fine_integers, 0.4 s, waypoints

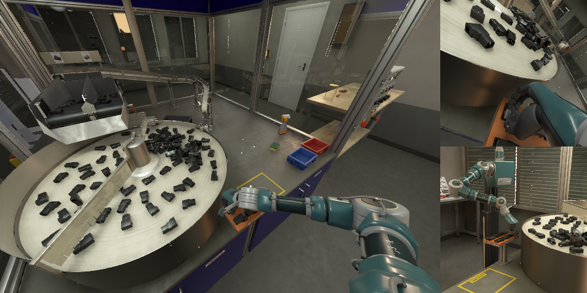R 500 -161 888, -1 -1 -100, 97 25 -1, 31, tips 15 22 124, 24 69 125, 6 68 125, -10 43 56, -22 42 51. Base. Camera 138 -26 1537, 78 -20 -60, -25 -97 0
50026,-16145,88764,-19200,-24820,194,3134,1511,2209,12414,2409,6909,12507,565,6779,12493,-1000,4276,5597,-2201,4229,5073,0,0,0

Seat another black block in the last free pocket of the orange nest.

50082,-16146,88796,-19220,-24817,187,4315,1514,1525,12422,2423,7625,12520,567,7588,12500,-1000,4176,5697,-2201,4129,5173,-10,0,-2
